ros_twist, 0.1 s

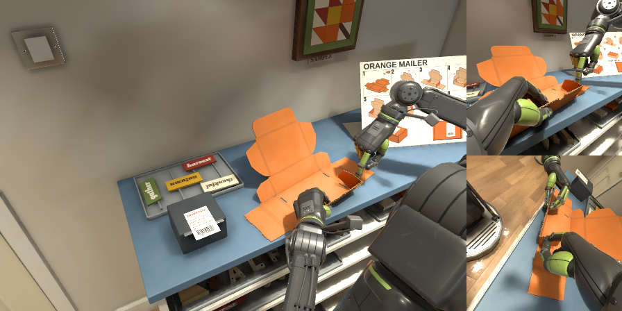R 423 -135 65, 0 -14 -99, 0 99 -14, 0, tips 33 78 94, 29 106 123, 6 40 64, -10 37 59, -22 37 55. L 371 63 37, 23 -72 -66, -87 15 -47, 0, tips 17 -42 124, 20 -56 126, 5 -53 124, -11 -48 119, -27 -50 110. Base. Camera -55 514 620, 75 -33 -58, -42 -90 -4

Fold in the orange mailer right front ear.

right_twist: {linear: {x: -0.031, y: 0.074, z: -0.024}, angular: {x: 0.00, y: 0.00, z: 0.00}}
right_gripper: {position: 0.000}
right_thumb: {thumb_x: 0.000, thumb_y: 0.000, thumb_z: 0.000}
right_index: {index_x: 0.000, index_y: 0.000, index_z: 0.000}
right_middle: {middle_x: 0.000, middle_y: 0.000, middle_z: 0.000}
right_ring: {ring_x: 0.000, ring_y: 0.000, ring_z: 0.000}
right_little: {little_x: 0.000, little_y: 0.000, little_z: 0.000}
left_twist: {linear: {x: 0.000, y: 0.000, z: 0.000}, angular: {x: 0.00, y: 0.00, z: 0.00}}
left_gripper: {position: 0.000}
left_thumb: {thumb_x: 0.000, thumb_y: 0.000, thumb_z: 0.000}
left_index: {index_x: 0.000, index_y: 0.000, index_z: 0.000}
left_middle: {middle_x: 0.000, middle_y: 0.000, middle_z: 0.000}
left_ring: {ring_x: -0.002, ring_y: -0.011, ring_z: 0.011}
left_little: {little_x: 0.000, little_y: 0.000, little_z: 0.000}
cmd_vel: {linear: {x: 0.000, y: 0.000}, angular: {z: 0.00}}
